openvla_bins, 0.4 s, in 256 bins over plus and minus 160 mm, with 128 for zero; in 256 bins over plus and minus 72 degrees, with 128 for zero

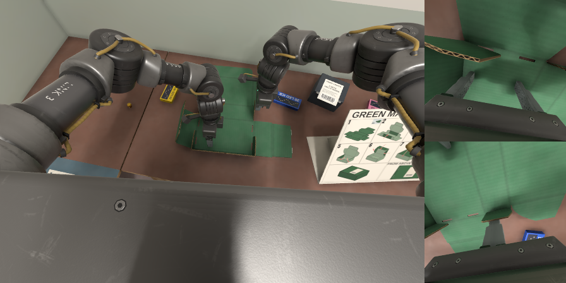R 182 -137 801, -1 41 91, 11 -91 40, 0. L -3 -33 812, 2 41 91, 10 -91 41, 88. Base. Camera 742, 0 -41 -91

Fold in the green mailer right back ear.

94 134 151 130 115 134 0 128 128 128 128 128 128 206 128 128 128
